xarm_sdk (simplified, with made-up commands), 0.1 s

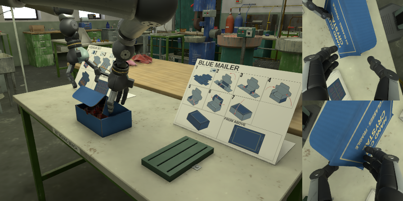R 481 -88 894, 3 35 -94, 84 50 21, 54, tips 0 -37 145, 23 39 147, 0 35 147, -23 34 147. L 466 99 953, 7 -27 -96, -88 43 -19, 76, tips 0 48 145, 23 -45 147, 0 -45 147, -23 -45 147. Base. Camera -26 -822 1220, 65 68 -33, 72 -69 -1
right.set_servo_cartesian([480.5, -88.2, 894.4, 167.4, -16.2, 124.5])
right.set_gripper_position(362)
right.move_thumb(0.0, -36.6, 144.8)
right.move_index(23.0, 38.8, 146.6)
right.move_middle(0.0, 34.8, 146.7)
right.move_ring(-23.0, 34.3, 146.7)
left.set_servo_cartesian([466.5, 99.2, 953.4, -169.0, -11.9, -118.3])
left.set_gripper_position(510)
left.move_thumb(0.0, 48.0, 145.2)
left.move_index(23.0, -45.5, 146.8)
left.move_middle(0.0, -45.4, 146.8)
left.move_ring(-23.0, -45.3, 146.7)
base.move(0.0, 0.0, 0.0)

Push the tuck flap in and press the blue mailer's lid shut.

right.set_servo_cartesian([480.2, -87.6, 893.6, 167.7, -16.1, 124.5])
right.set_gripper_position(330)
right.move_thumb(0.0, -34.1, 144.8)
right.move_index(23.0, 34.8, 146.5)
right.move_middle(0.0, 33.6, 146.6)
right.move_ring(-23.0, 33.5, 146.6)
left.set_servo_cartesian([446.7, 72.1, 963.3, -171.7, -13.1, -117.8])
left.set_gripper_position(508)
left.move_thumb(0.0, 47.0, 144.8)
left.move_index(23.0, -45.6, 146.7)
left.move_middle(0.0, -45.0, 146.8)
left.move_ring(-23.0, -45.0, 146.7)
